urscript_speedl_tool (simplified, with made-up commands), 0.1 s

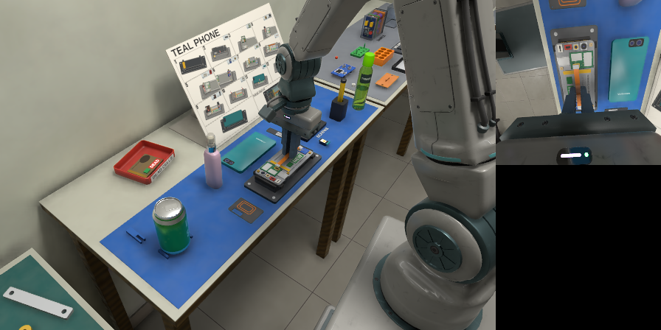R 97 564 682, 0 100 0, -78 0 62, 8. Base. Camera 1359, 0 67 75, 100 0 0

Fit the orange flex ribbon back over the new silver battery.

speedl(in_tool([0.003, 0.000, 0.039, 0.00, 0.00, 0.00]), a=5)
rq_move(255)
set_base([0.000, 0.000, 0.00])
